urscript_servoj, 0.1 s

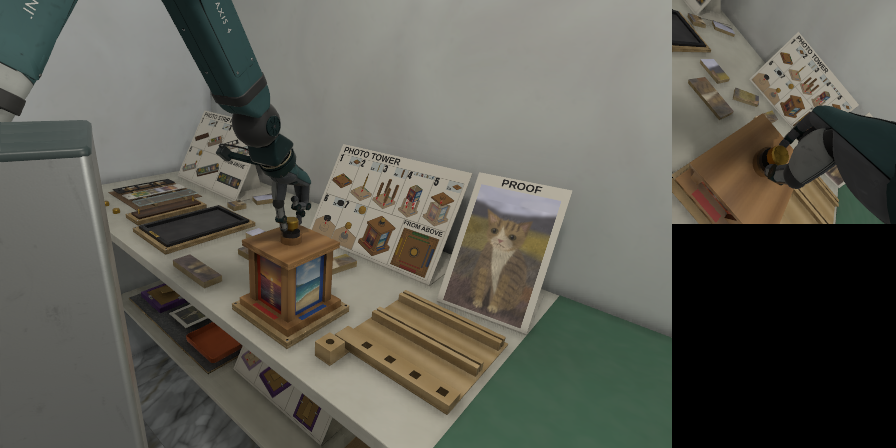R joints 61 23 125 -5 -1, 311 -428 209, -2 1 -100, 50 -87 -2, 18, tips 16 23 124, 15 69 125, 6 45 69. Torso joints 775. Base. Camera -406 -129 535, 80 -45 -39, -47 -88 5
servoj([1.0696, 0.4060, 2.1840, -0.0791, -0.0215])
rq_move(206)
set_thumb([0.016, 0.023, 0.124])
set_index([0.015, 0.069, 0.125])
set_middle([0.006, 0.045, 0.069])
set_torso([0.775])
set_base([0.000, 0.000, 0.0000])

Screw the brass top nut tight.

servoj([1.0702, 0.4058, 2.1836, -0.0781, -0.0217])
rq_move(213)
set_thumb([0.002, 0.026, 0.124])
set_index([0.029, 0.066, 0.125])
